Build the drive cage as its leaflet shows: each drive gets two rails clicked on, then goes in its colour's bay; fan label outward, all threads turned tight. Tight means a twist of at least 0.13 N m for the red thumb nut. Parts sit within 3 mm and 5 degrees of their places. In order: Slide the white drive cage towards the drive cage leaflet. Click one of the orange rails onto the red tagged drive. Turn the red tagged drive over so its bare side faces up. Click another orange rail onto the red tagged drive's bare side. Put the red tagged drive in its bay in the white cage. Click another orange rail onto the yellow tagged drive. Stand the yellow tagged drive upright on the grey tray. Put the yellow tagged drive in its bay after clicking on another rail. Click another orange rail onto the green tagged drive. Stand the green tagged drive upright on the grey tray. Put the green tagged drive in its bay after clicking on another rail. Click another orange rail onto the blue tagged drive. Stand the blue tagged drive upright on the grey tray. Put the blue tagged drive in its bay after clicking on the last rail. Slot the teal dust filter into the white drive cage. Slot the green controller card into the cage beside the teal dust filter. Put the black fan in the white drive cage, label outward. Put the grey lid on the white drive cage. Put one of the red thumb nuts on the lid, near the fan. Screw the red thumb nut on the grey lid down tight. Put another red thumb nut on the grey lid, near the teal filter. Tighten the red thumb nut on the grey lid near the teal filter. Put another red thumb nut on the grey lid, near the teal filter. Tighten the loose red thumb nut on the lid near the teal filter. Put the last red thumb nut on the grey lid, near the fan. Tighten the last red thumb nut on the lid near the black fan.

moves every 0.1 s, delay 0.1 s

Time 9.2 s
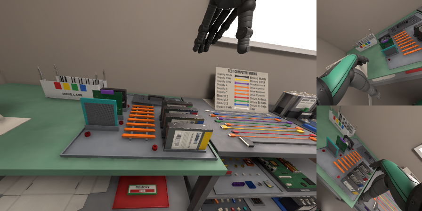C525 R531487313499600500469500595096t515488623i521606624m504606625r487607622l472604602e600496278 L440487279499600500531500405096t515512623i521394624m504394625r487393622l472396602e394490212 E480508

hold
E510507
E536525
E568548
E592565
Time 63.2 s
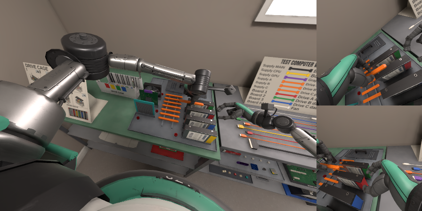C549 R585610335428567519526500597036t515521624i524572625m506572625r490540566l478539560e618564219 L548597343499600499474499403000t515463624i516441625m507456563r490458557l478459551e454529324 E517549

L536513500
L524511497
L512506498
hold
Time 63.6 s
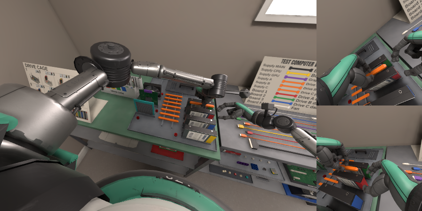C549 R585610335428567519526500597036t515521624i524572625m506572625r490540566l478539560e617564218 L561601343499600499474499403000t515463624i516441625m507455563r490458556l478458551e469533321 E517549

hold
L499500500
hold
hold
L499502496
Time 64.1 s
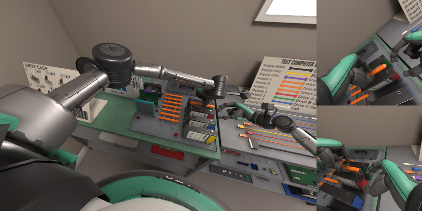C549 R585610335428567519526500597036t515521624i524572625m506572625r490540566l478539560e618564219 L562602343500600500474500403000t515463624i516441625m507455563r490458556l478458551e471534320 E517549

L498505493501499500500
L498507493
L499506495500499500500
L500505498
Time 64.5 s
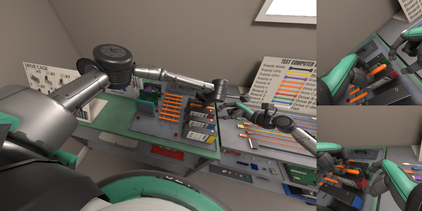C549 R585610335428567519526500597036t515521624i524572625m506572625r490540566l478539560e618564219 L561604341500600501475501403000t515463624i516441625m507455563r490458556l478458551e471535320 E517549

L500504500
hold
hold
hold
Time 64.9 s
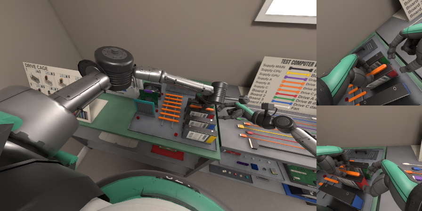C549 R585610335428567519526500597036t515521624i524572625m506572625r490540566l478539560e618564219 L561606340500600500475500403000t515463624i516441625m507455563r490458556l478458551e471536320 E517549

Lt501493498i501507498
Lt500498499i500502499
L500500500500501500500t500501500i500499500
Lt500501500i500499500
L499499499500500500500t500502500i500498500
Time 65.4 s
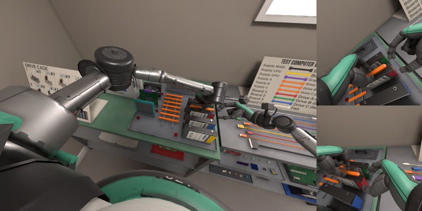C549 R585610335428567519526500597036t515521624i524572625m506572625r490540566l478539560e618564219 L561606340500600500475500403002t515464624i516440625m507455563r490458556l478458551e471536320 E517549

L499493499
L499489499t500499501i500501501m499502512r500502510l501503509
L499492499t500497501i500502501
Lt500496500i500503500
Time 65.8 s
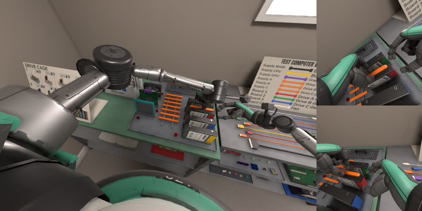C549 R585610335428567519526500597036t515521624i524572625m506572625r490540566l478539560e618564219 L561604340500600501475501403005t515466624i516438625m507455563r490458556l478459551e470535320 E517549

L500499500t500494500i500506500
Lt500495500
Lt500495500i500505500
L500500500i501506500
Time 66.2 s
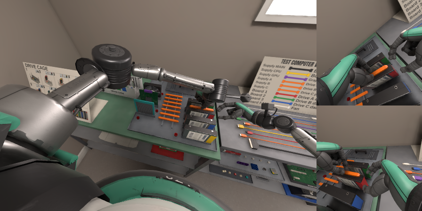C549 R585610335428567519526500597036t515521624i524572625m506572625r490540566l478539560e618564219 L561603340500600500475500403000t515460625i516443626m506457575r490460566l479461560e470534321 E517549

L500503500t501495498i501505498m500500499l500499499
L500507500t501491497i502509497m500500497r500500497l500499498
L500508500i501508497l501500497
L499508500t500495499i500505499m500500497r500500497l501500497
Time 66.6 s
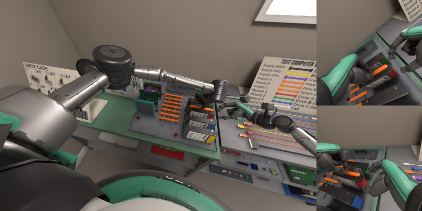C549 R585610335428567519526500597036t515521624i524572625m506572625r490540566l478539560e618564219 L561604340500600500475500403000t515458624i517447625m506457574r490460565l479461559e470535320 E517549

L499511499t501491497i501508497m501500497r500500497e502502500
L499514499t501490497i501509497m501500497r500500497l500500498
L499517499t502489496i502510496m500500497r500500497l500500498
L499518499t502488496i502511496m500500497r500500497l500500498
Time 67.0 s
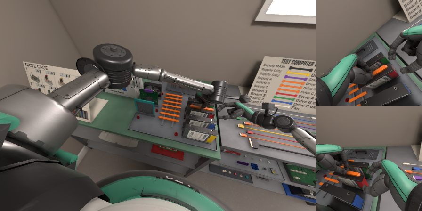C549 R585609335428567519526500597036t515521624i524572625m506572625r490540566l478539560e618564219 L562604341501600502475502403000t515457624i516447625m507457570r490460561l479461556e471535321 E517549

Lm500500497l500499498
L499517499r500500498l500500498
L499507499t501494497i501506497m500500501r499500500l501500500
L499496499t501505499i500496499m500500505r500500502l500501504
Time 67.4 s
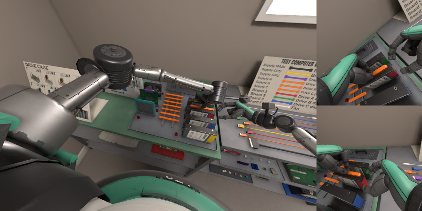C549 R585609335428567519526500597036t515521624i524572625m506572625r490540566l478539560e618564219 L562604341501600502475502403000t515457624i516447625m507457566r491460559l479460553e471535321 E517549

L499486500t501513500i499490500m500500503r500500506
L499477500t500513501m500500502
L499483499t500509501m500500502r500500504l500500502
Ll500500502
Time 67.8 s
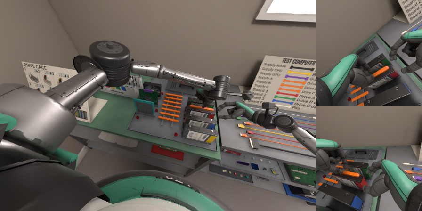C549 R585609334428567519526500597036t515521624i524572625m506572625r490540566l478539560e618564218 L561599340500600500475500403004t515467624i516439625m507457570r490460563l479461557e469532320 E517549

Lm500500502r500500502
L501500500m500500502l500500502
Lm500500502
hold
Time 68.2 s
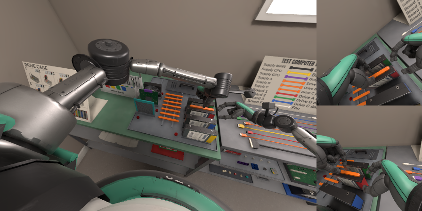C549 R585609335428567519526500597036t515521624i524572625m506572625r490540566l478539560e618564218 L561597340500600500475500403009t515470624i515437626m507457572r490460566l478461559e469532321 E517549

L498499500
L490497502e490494503
R499501500 L479494506e480492505
R495505501 L462489511e461490508
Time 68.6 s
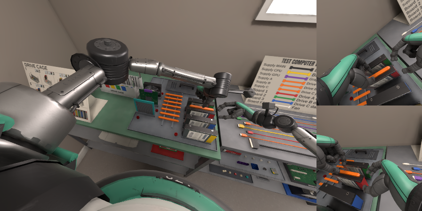C549 R585609335428567519526500597036t515521624i524572625m506572625r490540566l478539560e618564218 L560597340500600500475500403009t515470624i515437626m507457574r490460566l478461560e468531321 E517549

R490509502500501500500 L448485514500499499500e448488507
R486513502 L440485516e441489503
R485512503500501500500 L440482518e440487498
R487514503 L443486519499501501500e444491493
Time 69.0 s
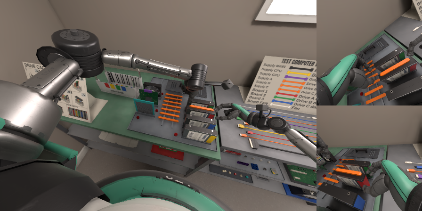C549 R582613335428567520527500596036t515521624i524572625m506572625r490540566l478539560e616566219 L539591346501600501476501403009t515470624i515436626m507457574r490460566l478461560e447526324 E517549

R489511502 L448486520e448493489
R492506503 L453484522
R492509501 L454490522
R495504501 L455489524500501501500
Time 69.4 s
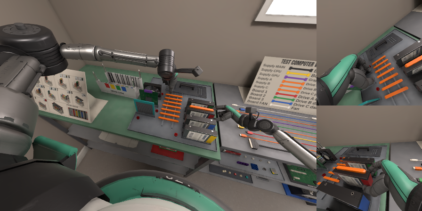C549 R577618337428567520527500596036t515521624i524572625m506572625r490540566l478539560e614569221 L516585355501600501475501403009t515470624i515436626m507457574r490460566l478461560e424523320 E517549

R498501501t500503500i500497500m500497500 L456488525
R499500501t500505500i500495500m500495500 L456488526e470495483
R500500501500501500500t500505500i500495500m500495500 L458488525500501500500
Rt500505500i500495500m500495500 L466491519
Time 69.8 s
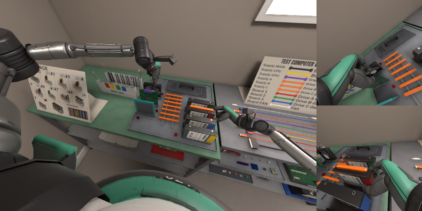C549 R576619337429567520527500596033t515522624i524571625m506570625r490540566l478539560e614570222 L499581365500600500474500403009t515470624i515436626m507457574r490460566l478461560e409522313 E517549

R500499500500500500500t500504500i500495500m500495500 L476493513
Rt500501500i500495500m500495500 L488497507
R500498500500499500500t500501500i500499500m500499500 L497499502
R497491500500499499500t501511497i499495498m500495498r500500498l501500498
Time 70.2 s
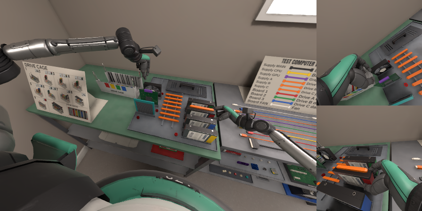C549 R575619337429567521528500596023t515526625i524565626m506565626r490540566l478539560e614570222 L486577373500600500473500404009t515470624i515436626m507457574r490460566l478461560e403522308 E517549

R494481501499500497500t502522494i499492497m499492496r500500497l501500497
R489473502498500494500t503527491i498488496m499488495r500500497
R484469504498500492500t504525491m499488495r500500497l501500497
R481468505498500490500t504526491i498486496m500487495r500500497
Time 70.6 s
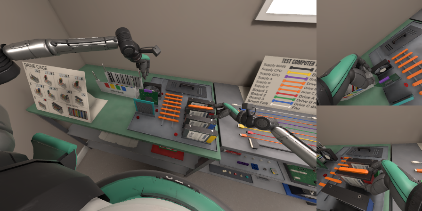C549 R573614337431569519527501596021t514528624i524564625m506564625r490540564l479539558e616567222 L486577373500600500473500404009t515470624i515436626m507457574r490460566l478461560e403522308 E517549

R478471506497500488500r500500497l501500498
R473475508497500486500r500500497l500500498
R470480509496500484500
R469485508496500483500t505526491r500501497l500500498
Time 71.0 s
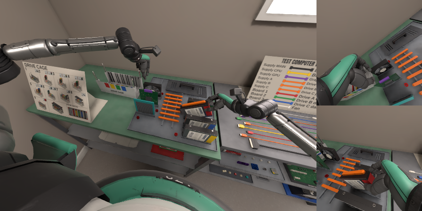C549 R565602340443581516527500596020t514528624i523564626m506564625r490540561l479539555e615567230 L486577373500600500473500404009t515470624i515436626m507457574r490460566l478461560e403522308 E517549

R469488508496500483500
R474488507496500482500
R480487505495499482500r499501498l500501499
R478487505496499484500
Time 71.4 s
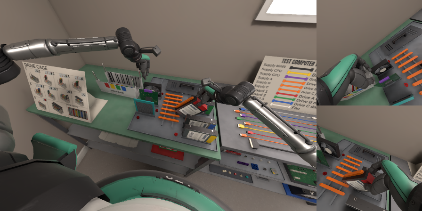C549 R551597344469595509528500596020t514528624i523563626m507564625r491541558l479539553e607569246 L486577373500600500473500404009t515470624i515436626m507457574r490460566l478461560e403522308 E517549

R472488507496500485500 L500499499
R464490509497500488500r500502499l500501499e470493539
R458492510498500492500e467493536
R455494505498500493500e465495531
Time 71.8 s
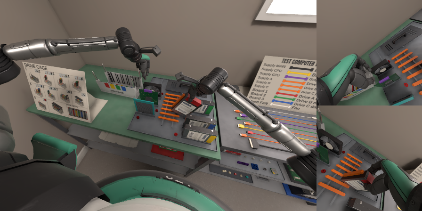C549 R540593347491600502527500596020t515528625i523563626m507563625r490542556l478540552e596567263 L486577373500600500473500404009t515470624i515436626m507457574r490460566l478461560e403522308 E517549

R456495497499500494500e467497524
R464496482e478501512
R472497469500500499500e489506502
R479500464e494509497
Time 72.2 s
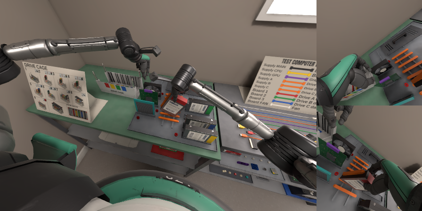C549 R522592345499600500528500596020t515528625i523563626m507563625r490543556l478541551e584566273 L486577373500600500473500404009t515470624i515436626m507457574r490460566l478461560e403522308 E517549

R483501467e496508496
R489506478
R495509491
R499510497
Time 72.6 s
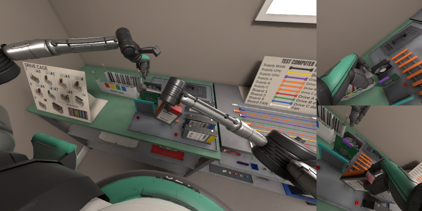C549 R514594333500600501528500596020t515528625i523563626m507563625r490543556l478541551e581570272 L486577373500600500473500404009t515470624i515436626m507457574r490460566l478461560e403522308 E517549

R500509499
R500504500
hold
R500500499
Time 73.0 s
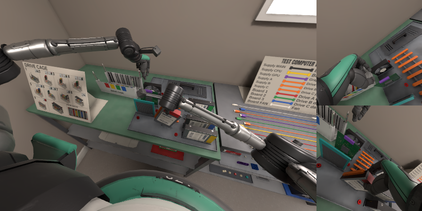C549 R514598332500600500528500596020t516528625i523563626m507563625r490543556l478541551e581571270 L486577373500600500473500404009t515470624i515436626m507457574r490460566l478461560e403522308 E517549

hold
hold
R500498500
hold
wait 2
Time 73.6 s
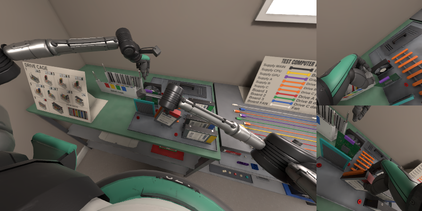C549 R514598332500600500528500596020t516528625i523563626m507563625r490543556l478541551e581571271 L486577373500600500473500404009t515470624i515436626m507457574r490460566l478461560e403522308 E517549

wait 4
Rt502525491i499488496m499489495l500501500
R500501500t501513497i499494498m499495498
R501502500500501500500t500499500i499500500m501500500l500499500
Ri499501500m500501500l500499500
R501502499500499500500t500499500i500502500m500502500
